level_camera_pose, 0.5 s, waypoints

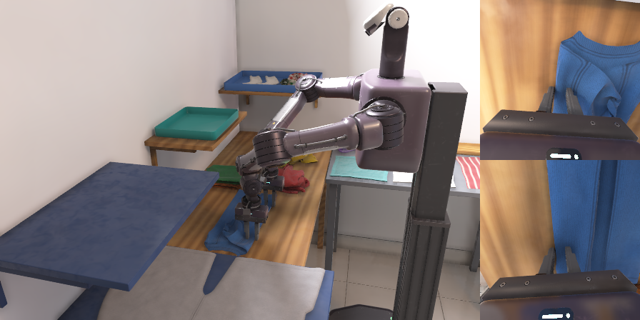R 99 826 1493, 0 100 0, -96 0 30, 20. L 18 827 1255, 0 100 0, -96 0 29, 24. Base. Camera 1624, -1 39 92, 100 3 0
R525707623500600500404500530020 L505707564500600500404500529024 B500500500

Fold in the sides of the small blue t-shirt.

R523707623501600499404501529006 L504707564500600500404500529004
